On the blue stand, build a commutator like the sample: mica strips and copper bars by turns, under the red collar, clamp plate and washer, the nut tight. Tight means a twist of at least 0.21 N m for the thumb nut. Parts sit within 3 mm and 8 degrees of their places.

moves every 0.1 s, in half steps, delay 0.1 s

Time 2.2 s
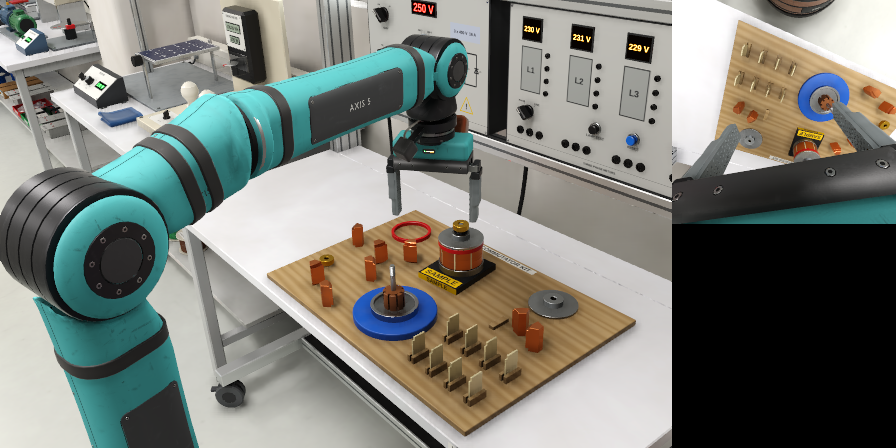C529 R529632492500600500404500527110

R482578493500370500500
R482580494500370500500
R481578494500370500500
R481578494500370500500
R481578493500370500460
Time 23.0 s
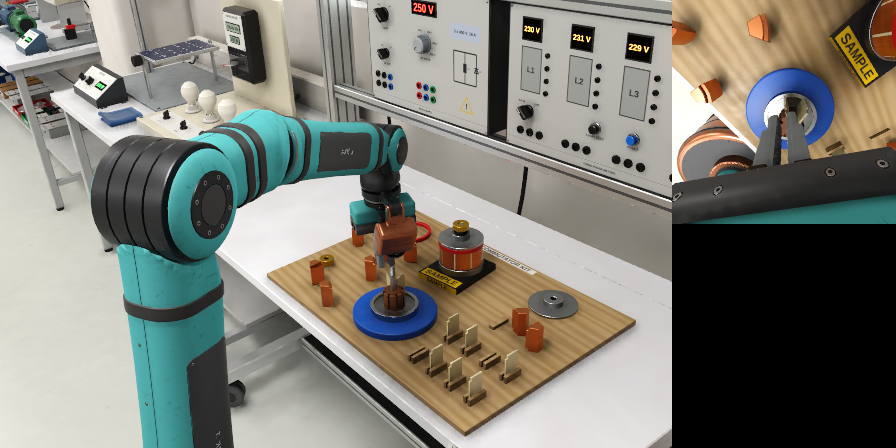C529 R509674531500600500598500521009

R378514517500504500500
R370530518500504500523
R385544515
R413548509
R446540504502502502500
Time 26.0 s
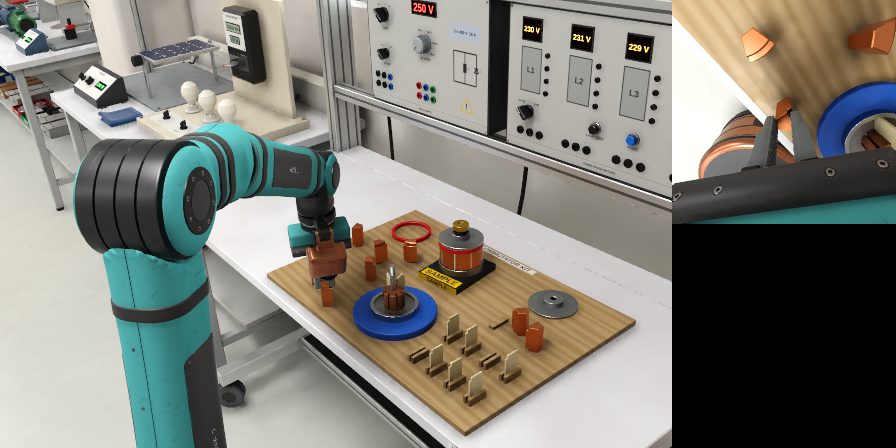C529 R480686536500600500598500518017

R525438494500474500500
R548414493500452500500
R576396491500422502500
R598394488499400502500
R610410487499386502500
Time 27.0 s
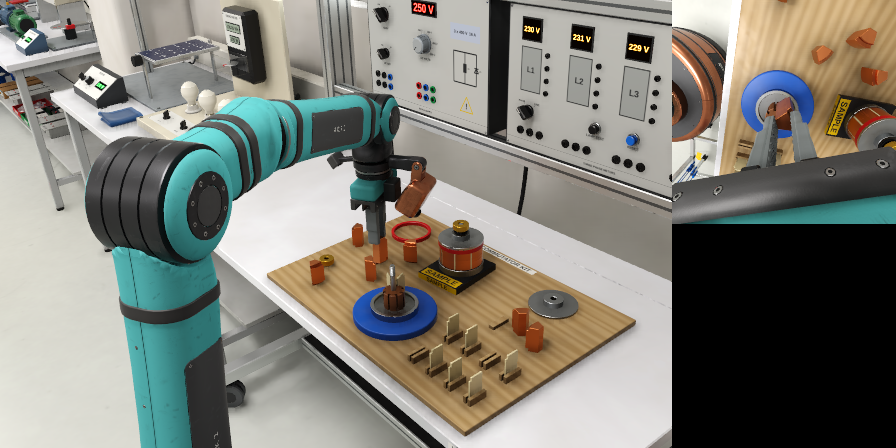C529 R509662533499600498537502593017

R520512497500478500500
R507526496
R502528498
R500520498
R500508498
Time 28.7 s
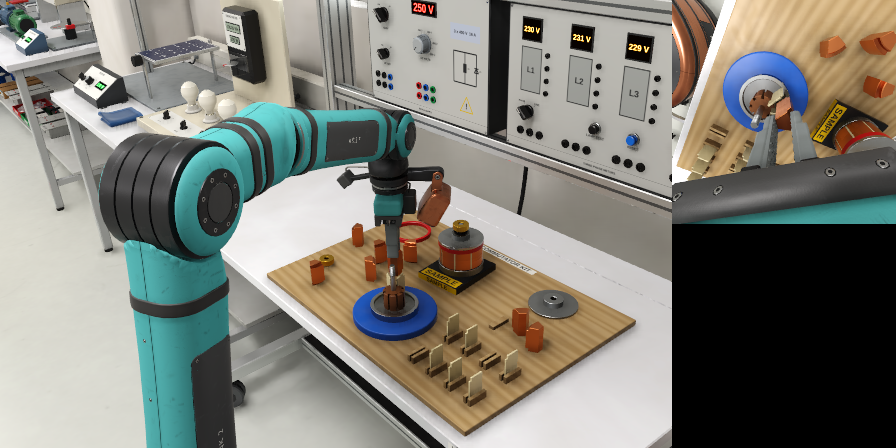C529 R514670532500600498518502598017

R499512494
R499512496
R499512496
R499510496
R499510494
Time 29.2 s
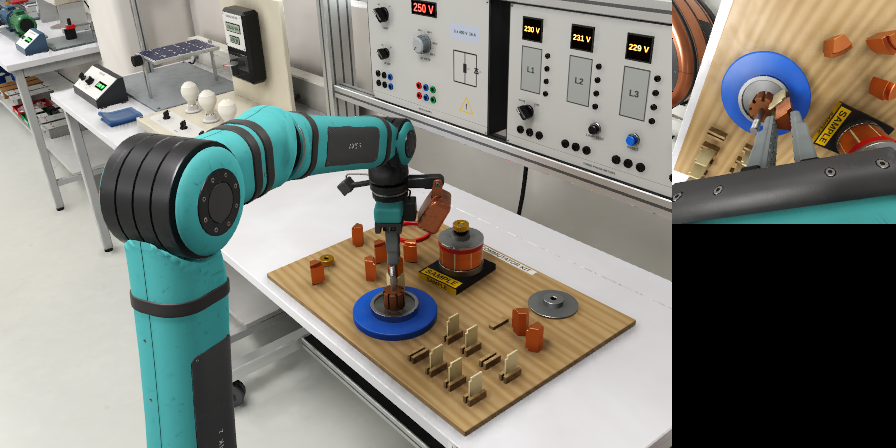C529 R514673532500600498518502598017

R499510494
R497510494
R497510496
R497510496
R499510496
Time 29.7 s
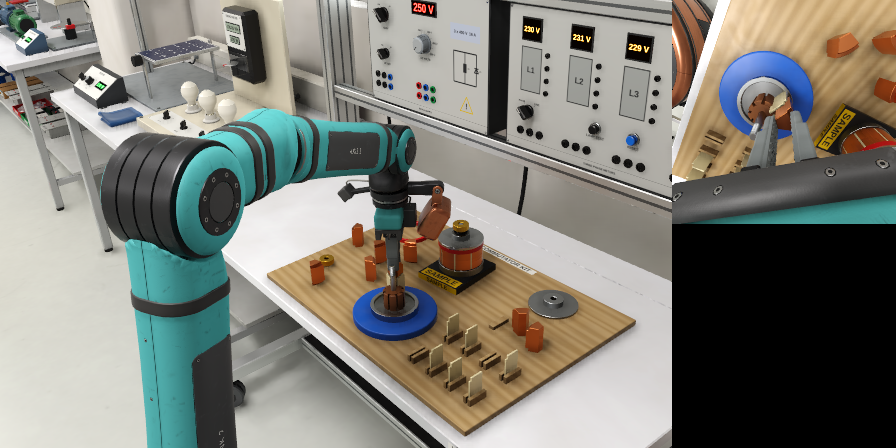C529 R514676531500600498518502598017

R499510496
R499510496
R499508496
R499506496500498500508
hold
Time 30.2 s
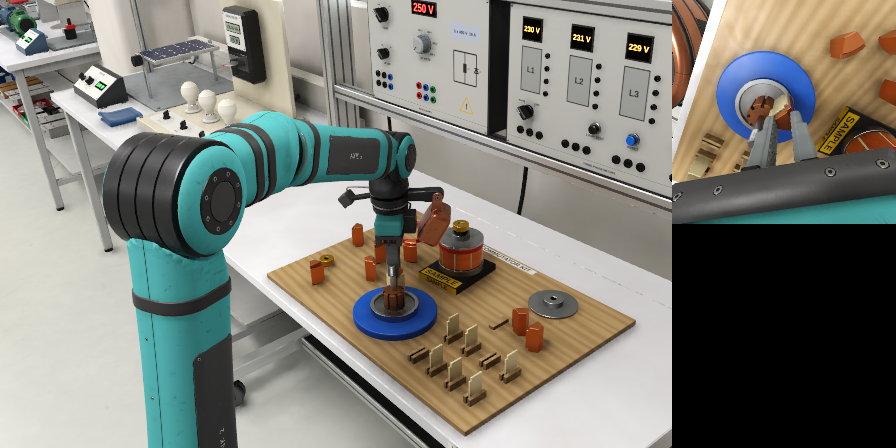C529 R514679531500600498518502598017

R499500496500500500510
R500498498500500500503
hold
hold
hold
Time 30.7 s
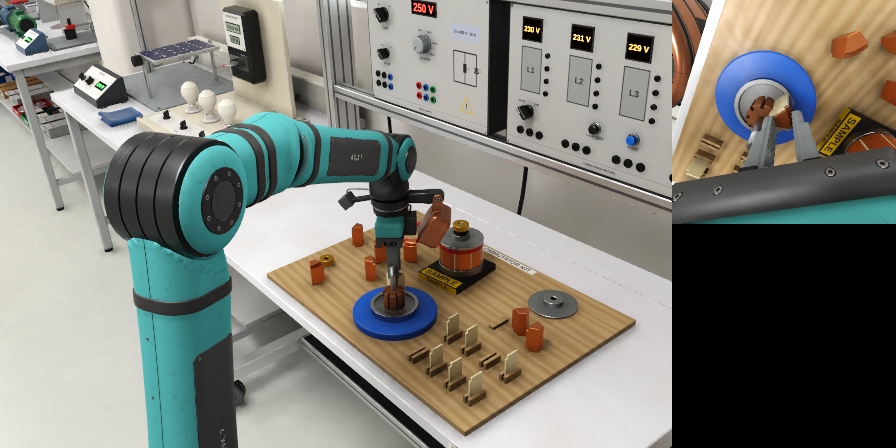C529 R514680531500600498517502599021

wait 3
R500480500
R501466504
R501456504
R504462501500498500500
R525474492502490500500
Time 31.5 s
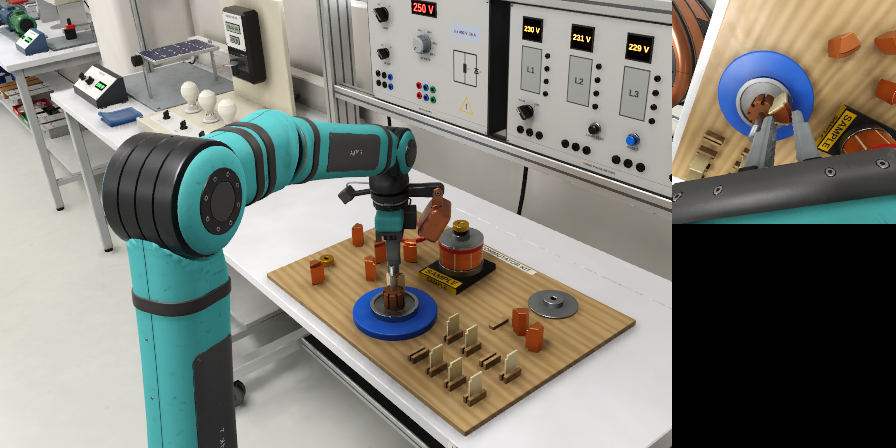C529 R514676531500600498517502599021

R551486479502478500500
R585494458502462500500
R607498438502448500500
R614498410502438500500
R603496389502432500497
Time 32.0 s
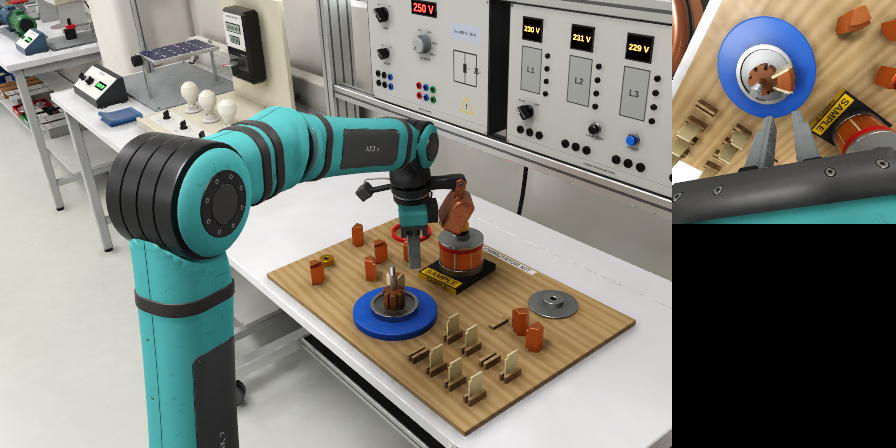C529 R526673526500600499499501600021

R580496367502432500500
R555496358500434500500
R531498367501444498500
R511498390501456498500
R501498428501472498500
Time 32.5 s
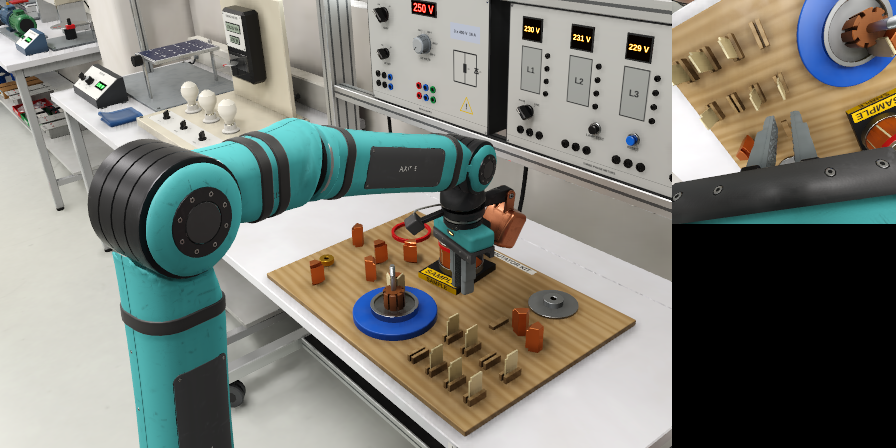C529 R542673501500600500454500589018

R499502460
R498520484
R499540494
R498554499
R498554499
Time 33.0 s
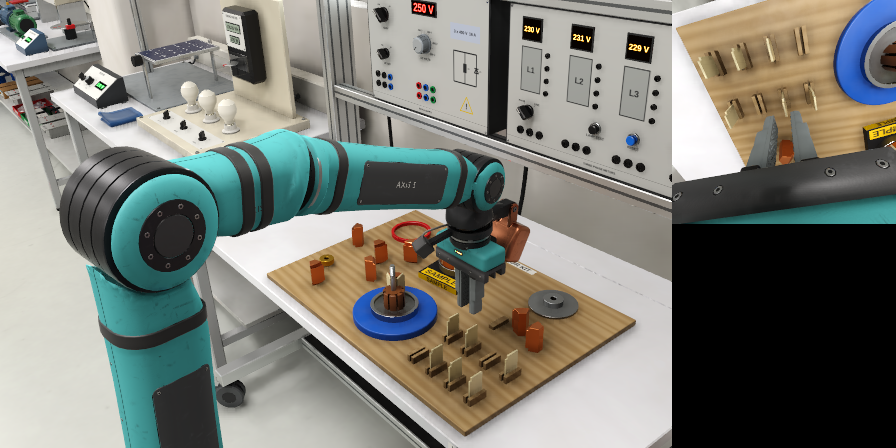C529 R543676492500600501443500582018

R498538499
hold
hold
R499498497500498500500
hold
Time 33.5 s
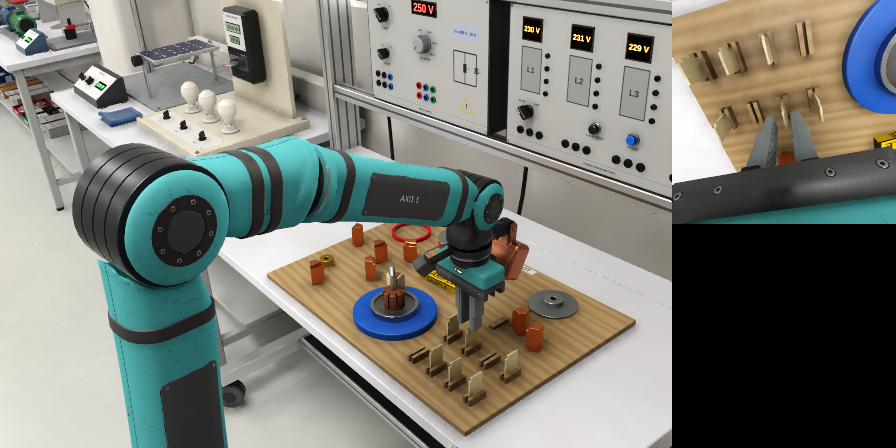C529 R543683492500600500443500582018

hold
R498498499
R498504499
R498518499
R498530499500502500500
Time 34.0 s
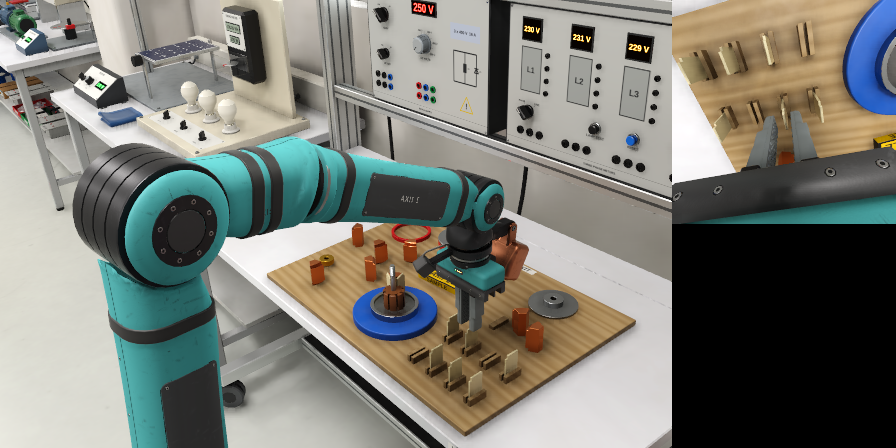C529 R543684492500600500443500582018

R498536499
R498530499
R498520499
hold
hold
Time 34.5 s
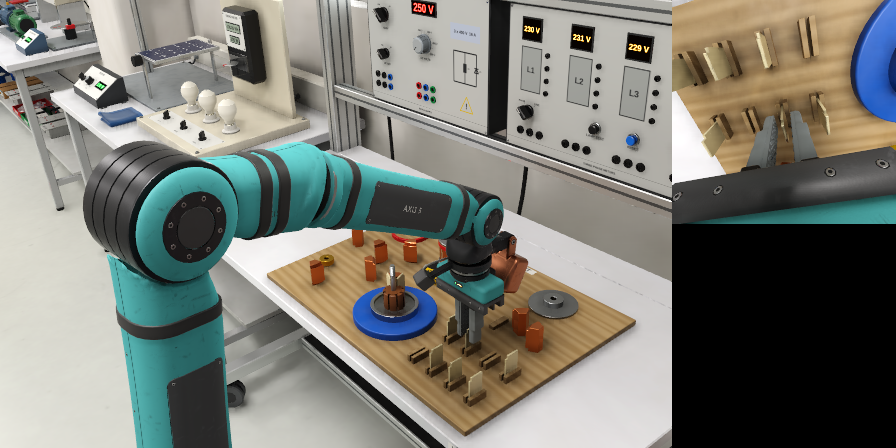C529 R543690492500600500443500582018

R499498497500500500483
hold
hold
hold
hold
hold
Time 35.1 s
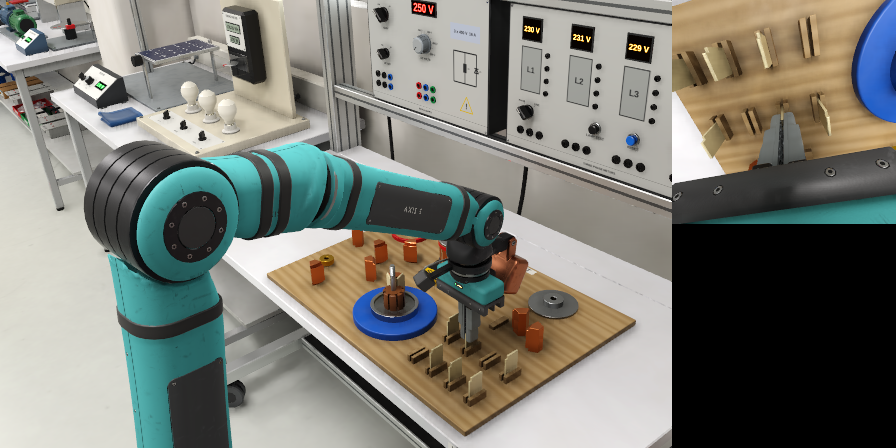C529 R543690492500600500443500582003

R498490499
R498478499
R498454499
R499428497
R495406504500504500500
R485392511500512500500
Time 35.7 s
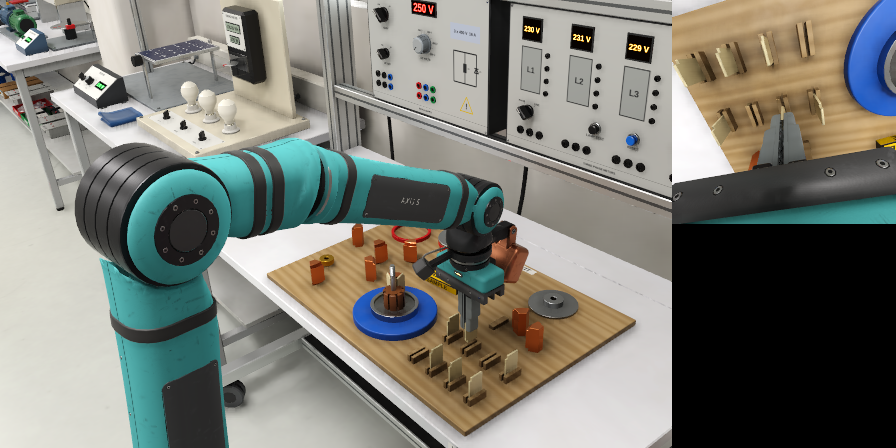C529 R543683492500600500443500582003

R464390531500530500500
R440390554500552500500
R418402579500574500500
R402420594500590500500
R392446603499598502500
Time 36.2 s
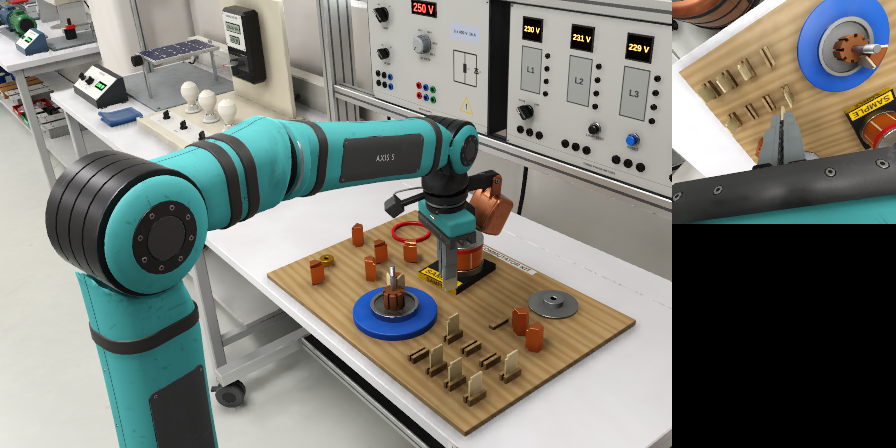C529 R533661502501600500472500596003

R386472606500602502500
R390488602502598502500
R401498593502588502500
R420498573502570502500
R445500549501548502500
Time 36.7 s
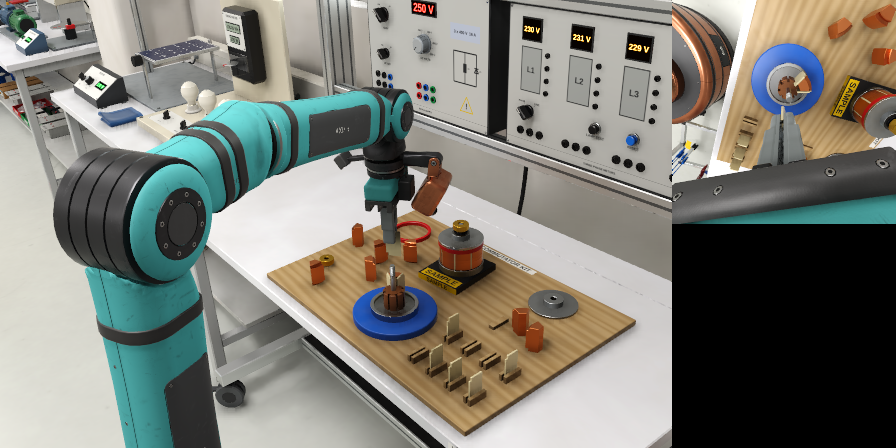C529 R511656522500600500539500592003

R468500526501528502500
R485498511
R495500503
R498502501500502500500
R499518498
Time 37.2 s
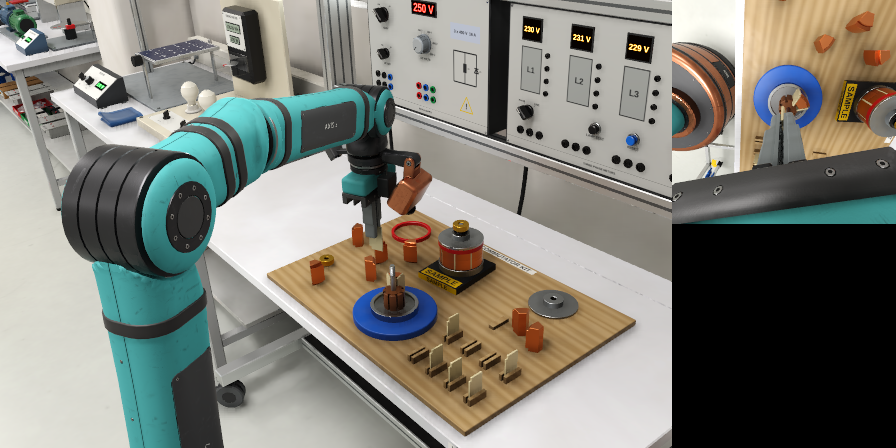C529 R505656528500600500554500584003

R499542498
R501568497
R501584497
R501580497
R498560497
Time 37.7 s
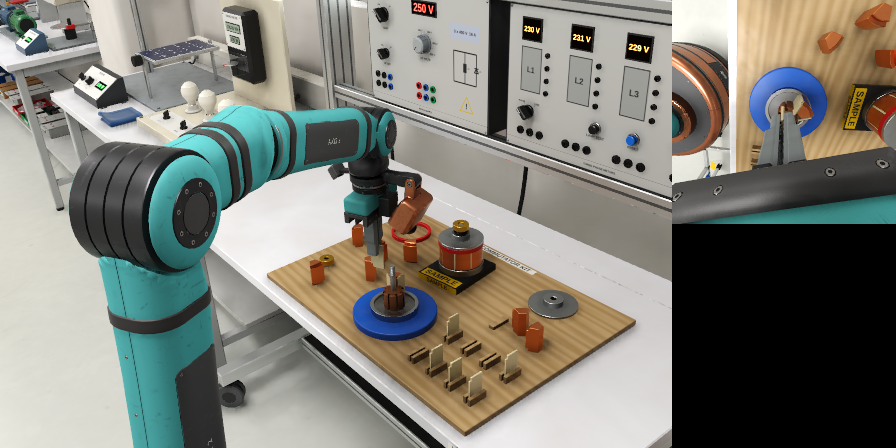C529 R506668528500600499554501584003

R498534497
hold
hold
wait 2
R499500498
R499504498502500499500
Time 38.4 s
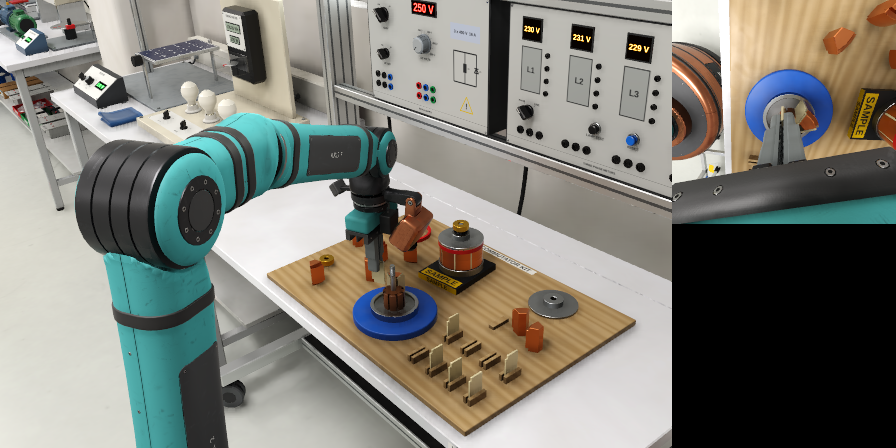C529 R505674528500600500554500584003

R501510497
R501512497
R501512497
R501512497
R501512497
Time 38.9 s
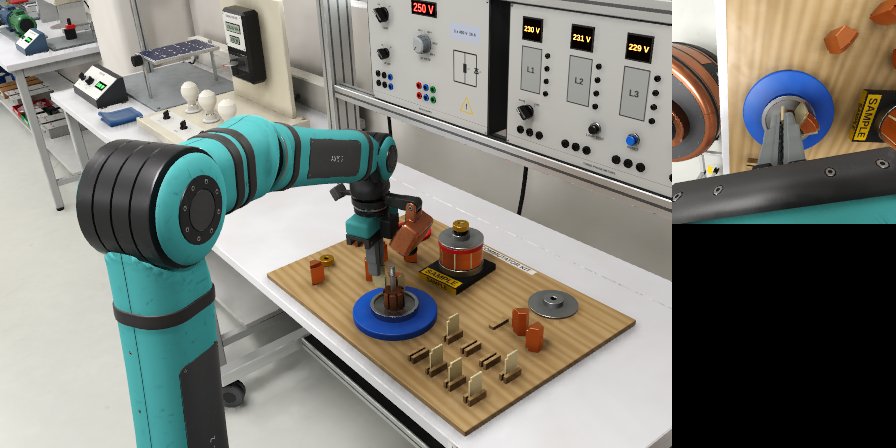C529 R506677528500600500554500584003

R501512497
R499512498
R499512498
R499512498
R501512497
